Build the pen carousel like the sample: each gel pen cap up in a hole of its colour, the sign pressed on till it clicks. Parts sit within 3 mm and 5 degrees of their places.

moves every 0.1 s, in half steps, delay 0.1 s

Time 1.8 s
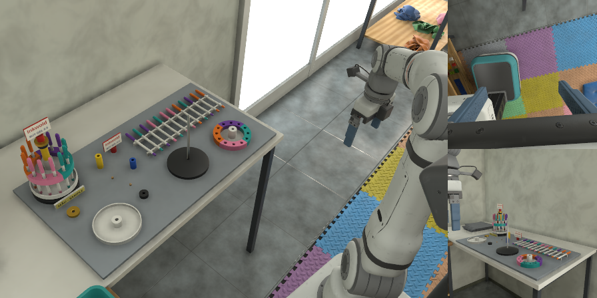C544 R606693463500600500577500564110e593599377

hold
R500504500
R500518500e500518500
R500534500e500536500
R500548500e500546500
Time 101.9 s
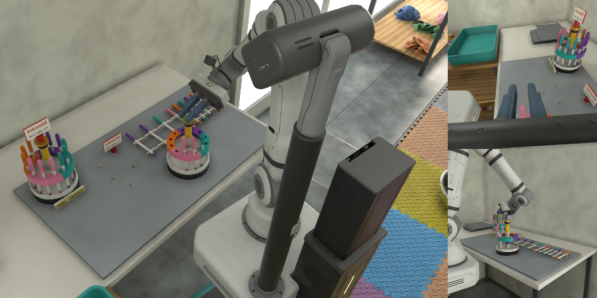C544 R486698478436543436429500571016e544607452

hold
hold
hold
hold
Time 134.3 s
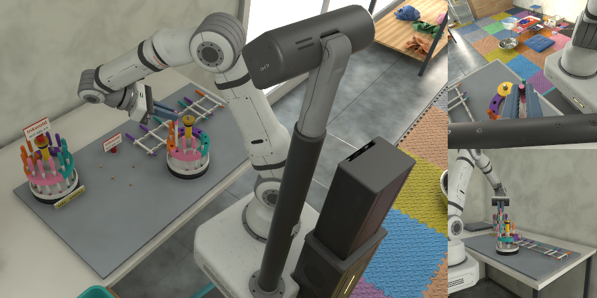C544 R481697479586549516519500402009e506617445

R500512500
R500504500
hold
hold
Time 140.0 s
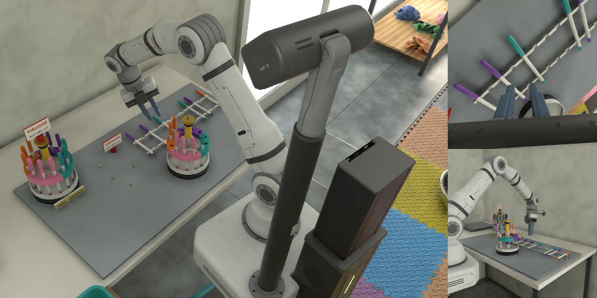C544 R460739526539592495587465534022e497635478

R496520534471474507500
R499518533471474507500
R499518530473472508500
R499518530473472508500
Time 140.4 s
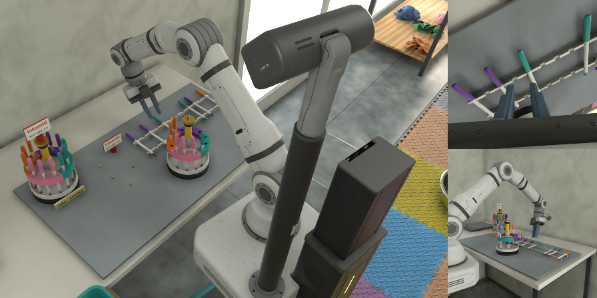C544 R459743533536592483580479556022e495643487

R500518529473474508500
R500514524476476508500
R500510517478480507500
R502504508485486504500
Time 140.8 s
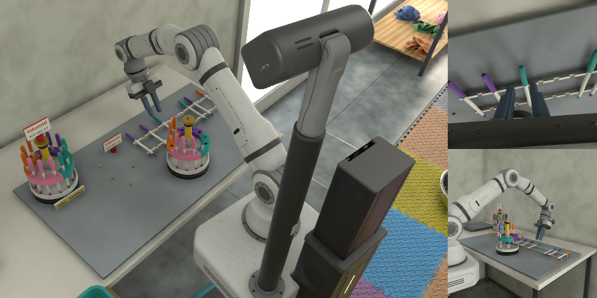C544 R459746538536589472569495572022e494651494

R501502503
hold
R498500499500500500500
hold
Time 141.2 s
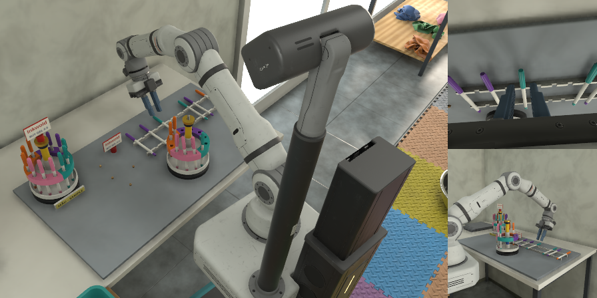C544 R459747539536588470566499575022e494653495

hold
R503516499
R503532499
R501538498
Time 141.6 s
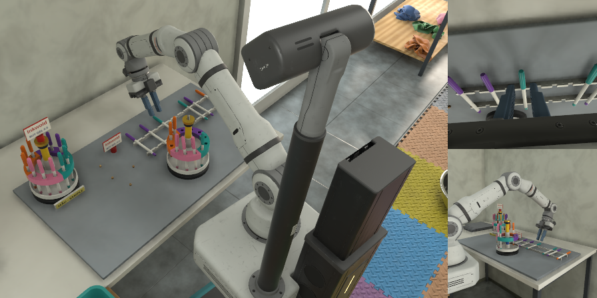C544 R459749539536588469566500575022e494654495

R500530500
R500516500
R500506500
hold
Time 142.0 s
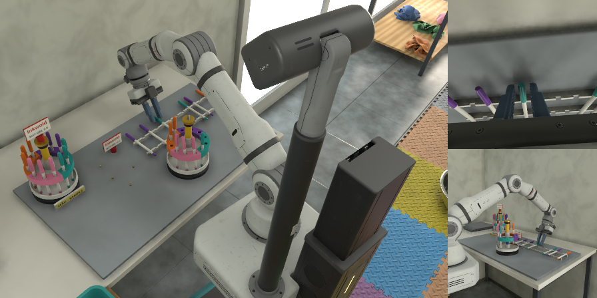C544 R459754539536588469566500575022e493656496

R500500500500498500485
R500500500
R500500500500500500500
hold
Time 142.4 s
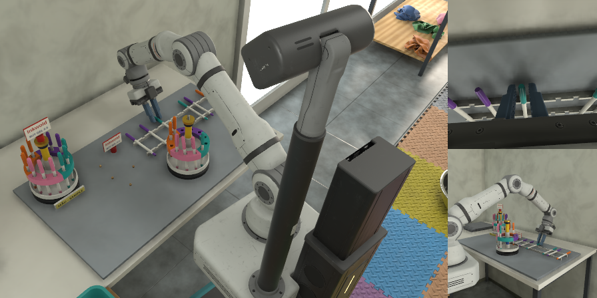C544 R459755539536588470565500576014e493656496

hold
hold
R500498500500500500497
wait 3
R503480499501496506500
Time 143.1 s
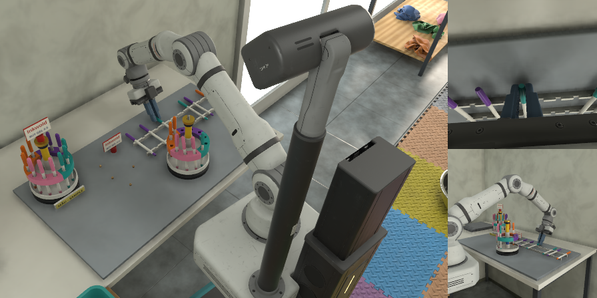C544 R459754539536588469565500576009e493656496

R506460502503492514500
R518448502503486524500
R529450503503482531500
R539450503502480533500
